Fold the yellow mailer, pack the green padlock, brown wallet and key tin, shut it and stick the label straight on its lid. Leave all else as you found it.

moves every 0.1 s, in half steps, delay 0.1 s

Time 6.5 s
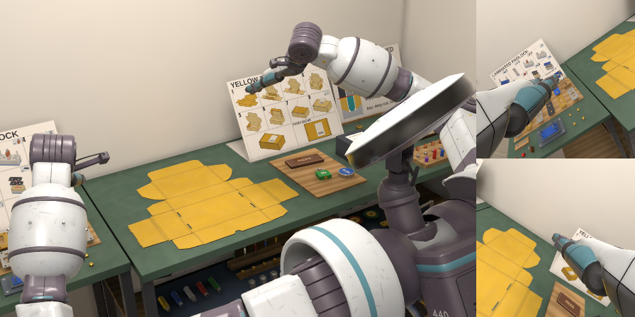C526 R523663653500600501452499588034t573628592i538675623m506690626e638659618 L393679542499600500546501411036t573372592i538323619m506310626e416695429

L440496516501508503500e498518547
Ri500502497 L433498517501510503500e499520557
L428504521499510502500e502522565
L426508525499514502500e504522574
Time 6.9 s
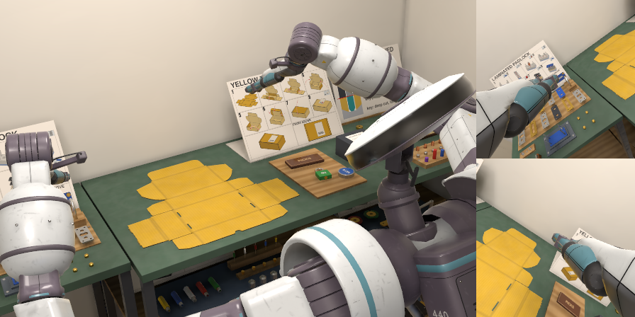C526 R523663653500600501452499588034t573628592i537676622m506690626e638659618 L381679545499600501541501409036t573372592i538323619m506310626e416699439

L427518532499516502500e504520581
L428526537497520501500e508518587
L436534544496522500500e510514596
L445542552496526500500e514510600
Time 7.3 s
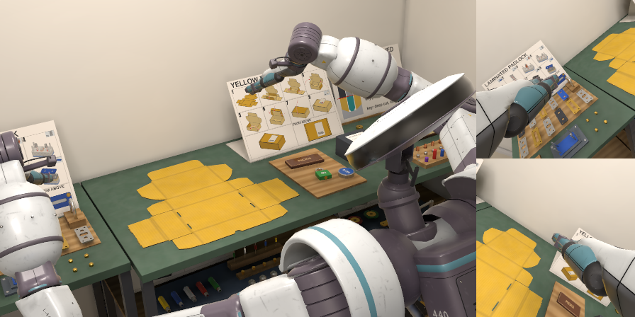C526 R523664653500600501452499588034t573628592i537675623m506690626e638659618 L366682551500600500529500404036t573372592i538323619m506310626e417703454

L457550559497530498500e518506605
L468556567497534498500e522500607
L482560575495538497500e525492609
L498562584495540497500e528484608
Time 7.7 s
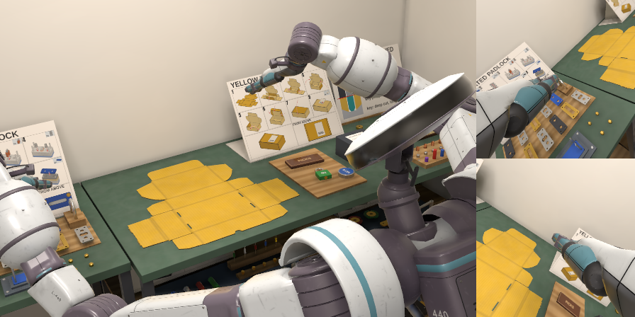C526 R523663653500600501452499588034t573628592i537675623m506690626e638659618 L358692563503600498508498400036t573372592i538323619m506310626e420704475

L516560590497542498500e533482607
L531560591497544498500e536478601
L544558592498546496500e538474598
L554550591499546497500e535470592
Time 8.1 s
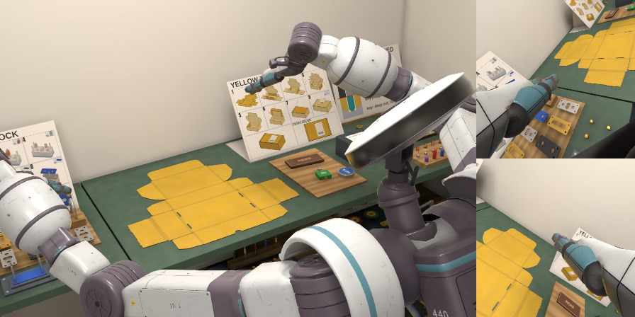C526 R523663653500600501452499588034t573628592i537675623m506690626e638659618 L361705580505600494478496402036t573372592i538323619m506310626e427701497

L562544589499544497500e539470585
L566538582499542497500e540468576
L568534574500540496500e537466567
L566528566502536497500e533470558
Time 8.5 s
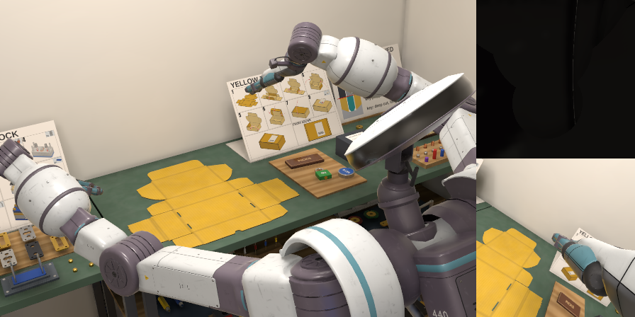C526 R523663654500600501452499588034t573628592i537675623m506690626e638659618 L374714597506600492450496414036t573372592i538323619m506310626e434694514

L562522556502532497500e531474550
L555518545501528498500e527478541
L545512535501522498500e522482531
L533508526501516498500e518484524
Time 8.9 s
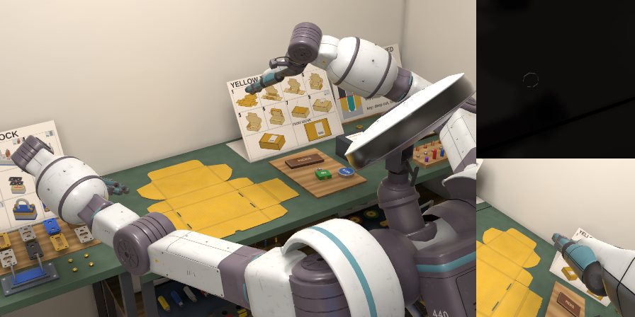C526 R523664654500600501452499588034t573628592i537675623m506690626e638659618 L385718608506599492432498427036t573372592i538323619m506310626e441689524

L521504516501510498500e511488513
hold
hold
L498500499
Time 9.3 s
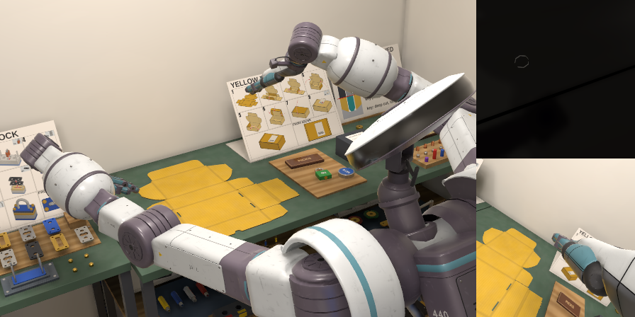C526 R523664653500600501452499588034t573628592i537675623m506690626e638659618 L389719611506599492428499431036t573372592i538323619m506310626e443686528

hold
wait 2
R500504500
R501510498496502502500
R501516498492504502500
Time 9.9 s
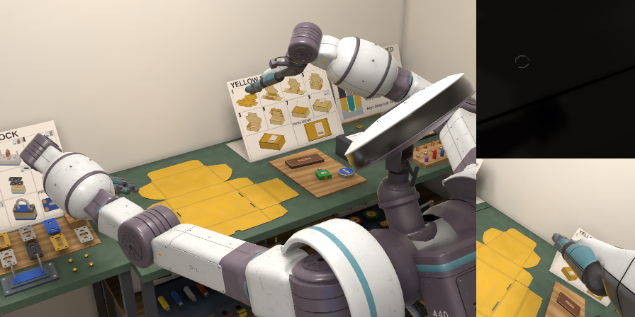C526 R523664653500600501452499588034t573628592i537675623m506690626e638659618 L389719611507599492428499431036t573372592i538323619m506310626e443686527

R503524499489506503500e507508500
R504532498485506505500e514512499
R505540496483508506500e517514498
R506548494479510509500e517520498
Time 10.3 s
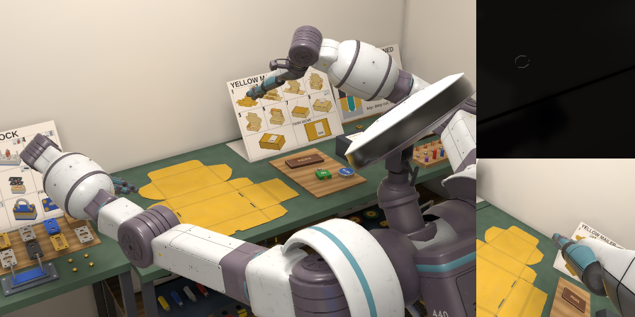C526 R523668653497600494455504589034t573628592i537675623m506690626e640661618 L389719611507599492428499431036t573372592i538323619m506310626e443686527

R507552492476514509500e520522498
R510562490472516509500e523528497
R508564486468518512500e523528497
R505562482465518512500e528526495
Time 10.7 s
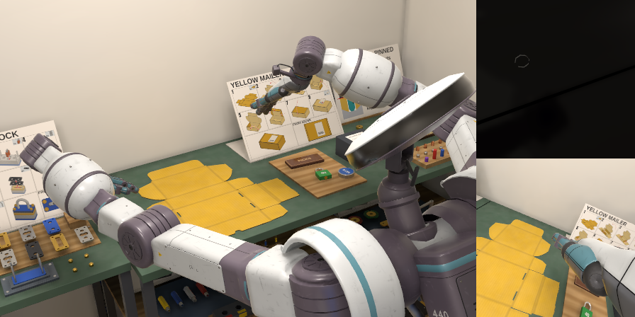C526 R524678650490597478463517591034t573628592i537675623m506690626e644666617 L389719611507599492428499431036t573372592i538323619m506310626e443686527

R506562478463518513500e528526495
R499550474461518517500e526526494
R492540470460516518500e522526494
R482526467459512520500e516520496
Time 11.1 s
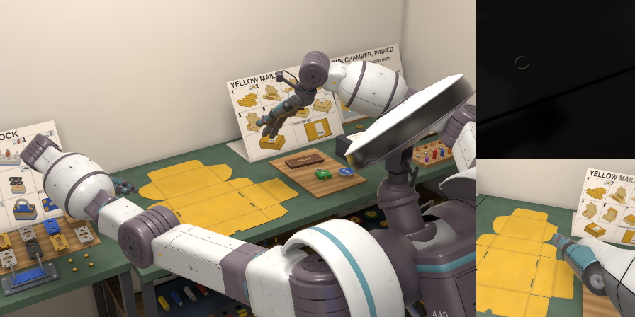C526 R524690645477587457472536589034t573628592i537675623m506690626e649671616 L389719611507599492428499431036t573372592i538323619m506310626e443686527

R472510461459510523500e511516497
R464496459460508526500e508516498
R458478457461506528500e506516497
R455462458459506532500e504514498
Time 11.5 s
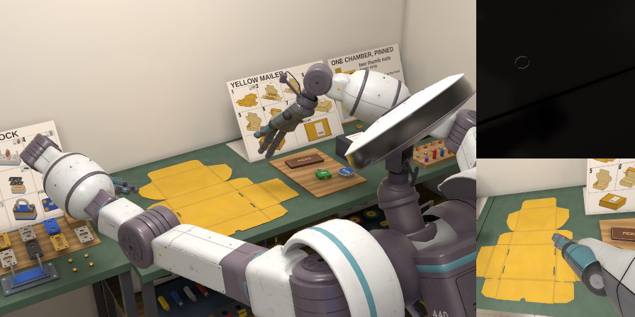C526 R518692637462568437471556578034t573628592i537675623m506690626e652675615 L389719611507599492428499431036t573372592i538323619m506310626e443686527

R455452463458506533500e504512498
R456446468455508534500e504516498
R458436476452510535500e504516498
R462430483448514535500e506516497
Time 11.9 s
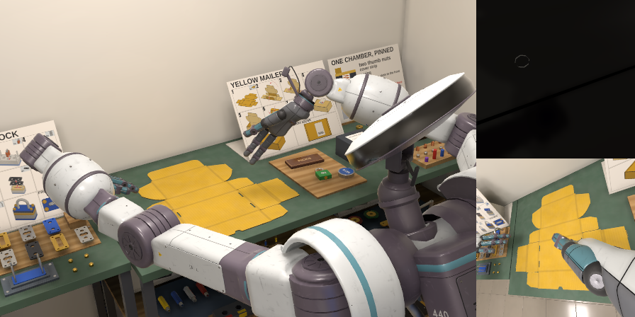C526 R509682628447538424460568561034t573628592i537675623m506690626e652677615 L389719611507599492428499431036t573372592i538323619m506310626e443686527

R465424494445516535500e506516497
R469420505443518534500e506514497
R475418520442518533500e504514498
R481416533438520531500e504516498
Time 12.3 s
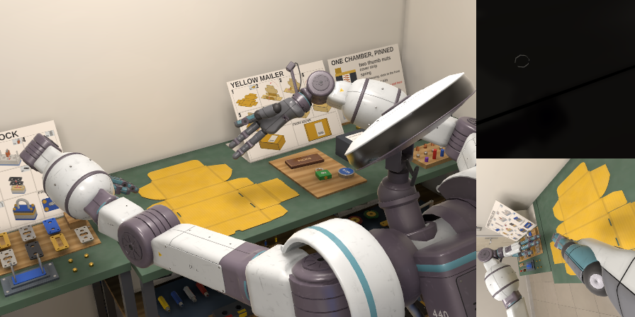C526 R501666626436496423448576540034t573628592i537675623m506690626e653680615 L389719611507599492428499431036t573372592i538323619m506310626e443686527

R487422548434522531500e504518498
R492426562432524530500e506516497
R499434578431526527500e504516498
R504444590428526526500e505518496
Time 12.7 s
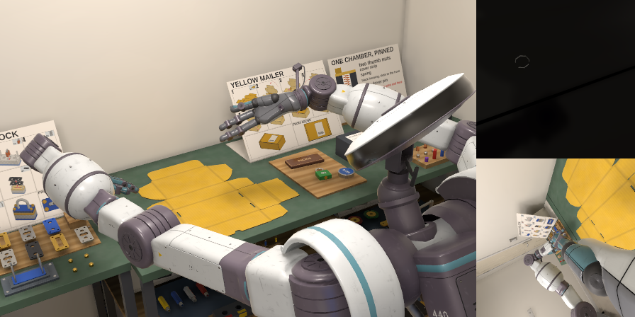C526 R498648636432453444436575515034t573628592i537675623m506690626e653682614 L389719611507599492428499431036t573372592i538323619m506310626e443686527

R509458602427526523500e505520496
R515474610425526522500e505520496
R520492618423528518500e505520496
R524510622421528517500e505518496
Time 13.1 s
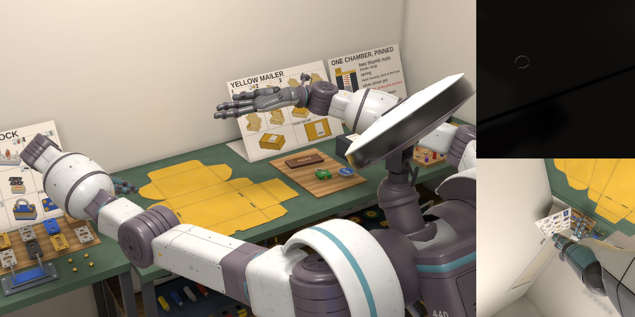C526 R499638657436425487425566492034t573628592i537675623m506690626e654685614 L389719611507599492428499431036t573372592i538323619m506310626e443686527

R527528622419526513500e505518496
R529550618418524511500e502518497
R530566612418524511500e502516497
R531586603417524508500
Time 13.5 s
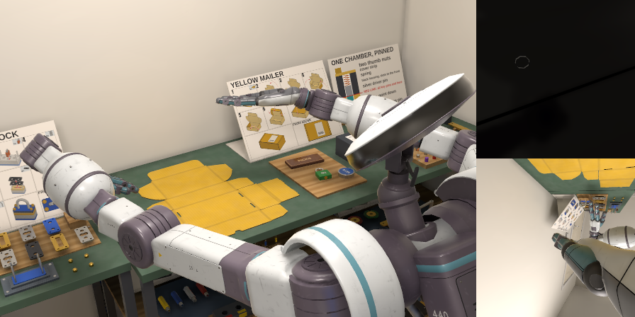C526 R505643684445426539416548474034t573628592i537675623m506690626e655689613 L389719611507599492428499431036t573372592i538323619m506310626e443686527

R531604591416522505500
R530612577417518503500
R529618563416516502500e502510497
R528612548417516501500e498508499
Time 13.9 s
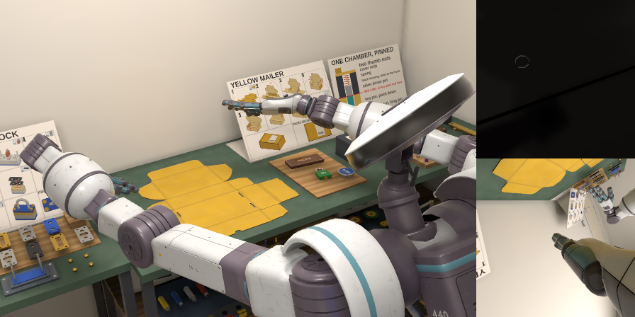C526 R512664704457458580410526465034t573628592i537675623m506690626e655692612 L389719611507599492428499431036t573372592i538323619m506310626e443686527

R525604533417516501500e495502501
R524580523417516501500e490492506
R520556514416514502500e483482509
R518542501413514503500e478478510
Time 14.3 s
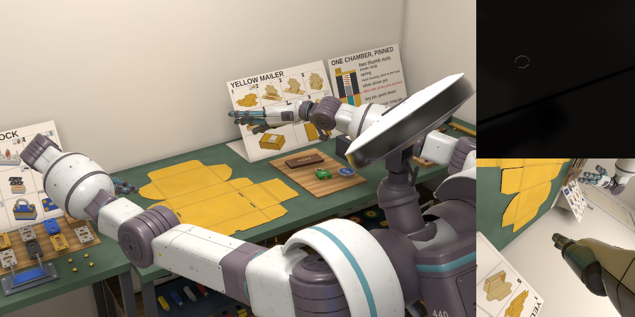C526 R518686713467509594406505467034t573628592i537675623m506690626e655692612 L389719611507599492428499431036t573372592i538323619m506310626e443686527

R516538493408516507500e471482511
R515536486404522510500e465490510
R514538480406526511500e463496509
R513536477412528509500e465502505
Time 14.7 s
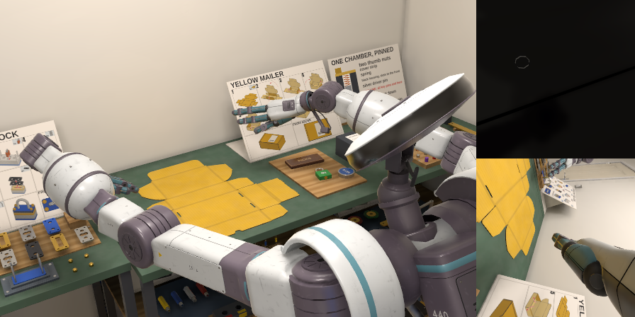C526 R522697711475561575403483481034t573628592i537675623m506690626e650690614 L389719611507599492428499431036t573372592i538323619m506310626e443686527

R511530472417528508500e465504505
R511524469422528508500e468506504
R509518464424528507500e470506504
R508514461426526504500e468506503
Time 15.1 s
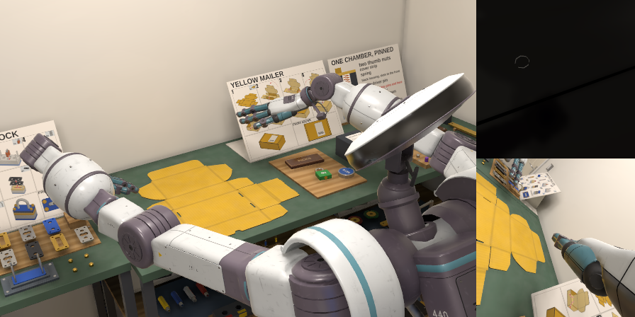C526 R524705703480592533404474513034t573628592i537675623m506690626e643690615 L389719611507599492428499431036t573372592i538323619m506310626e443686527

R507506460430524501500e468504503
R507504460433522501500e470504504
R506500462436522498500e471504502
R506496462439520497500e473502503
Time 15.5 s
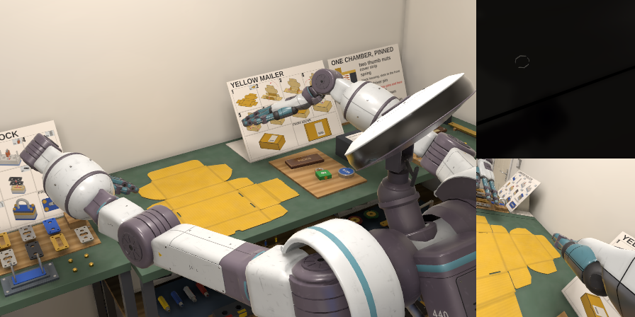C526 R526707693479597489410485540034t573628592i537675623m506690626e637692615 L389719611507599492428499431036t573372592i538323619m506310626e443686527

R507492463443518495500e474502501
R506492465446516494500e478504499
R505492466450514495500e478502501
R506490469453512494500e478502501
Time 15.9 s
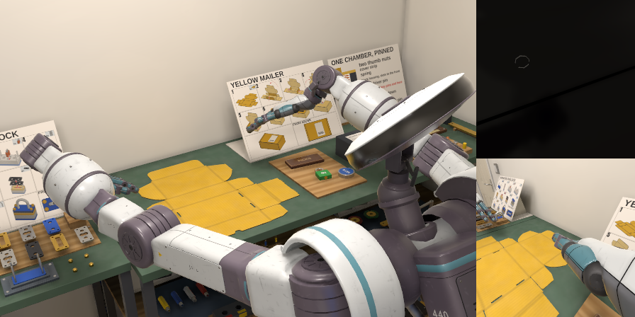C526 R527705684477586455416506554034t573628592i537675623m506690626e632693616 L389719611507599492428499431036t573372592i538323619m506310626e443686527

R507490472456510493500e478502501
R506490473460510493500e481504501
R507490479464508491500e482500499
R506490481467506493500e481500501
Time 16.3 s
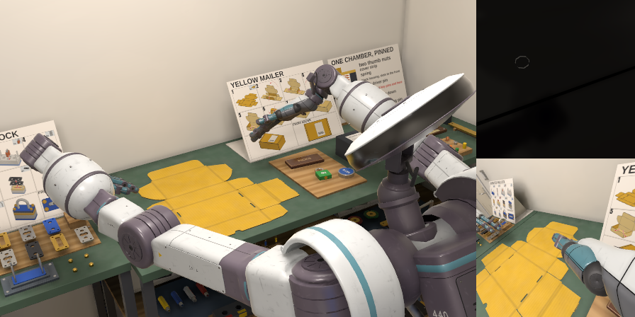C526 R528703677476570432421526556034t573628592i537675623m506690626e629693616 L389719611507599492428499431036t573372592i538323619m506310626e443686527

R505490482472504493500e484500500
R504492484476504493500e487502499
R505492487479504493500
R506494490482504495500
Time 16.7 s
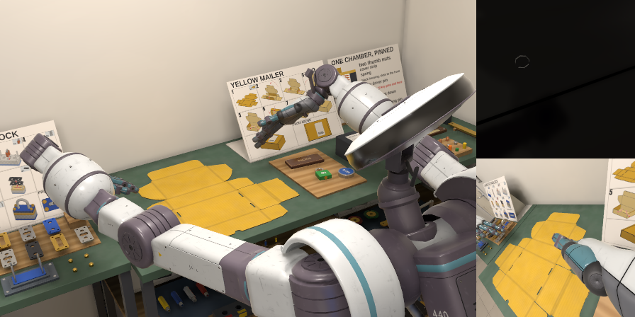C526 R529700673476556421425541552034t573628592i537675623m506690626e626694616 L389719611507599492428499431036t573372592i538323619m506310626e443686527

R505496491486502497500
R503496495488500498500
R502498497492500498500
hold
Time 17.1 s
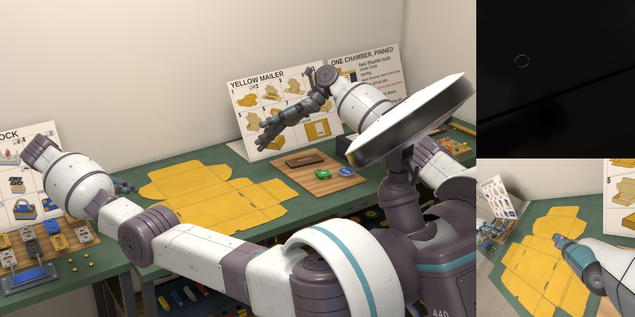C526 R530698671476548416427549548034t573628592i537675623m506690626e625694616 L389719611507599492428499431036t573372592i538323619m506310626e443686527

hold
hold
R498528499 L500528500
R498558499 L500558500
R498580499498500499500 L500580500501500498500
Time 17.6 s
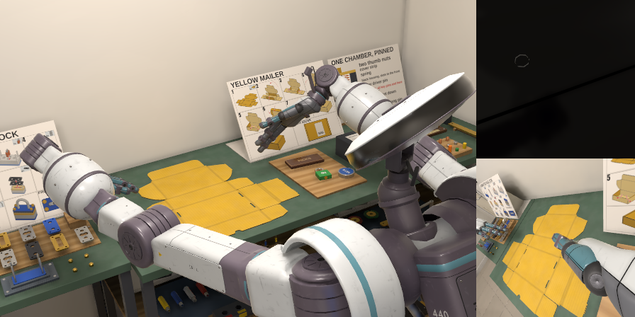C526 R531699671476547415428549548034t573628592i537675623m506690626e625694616 L389720611506599492428499431036t573372592i538322619m506310626e443686527

R499572502 L501572503
R500546500 L500546500
hold
R501498498 L501498498
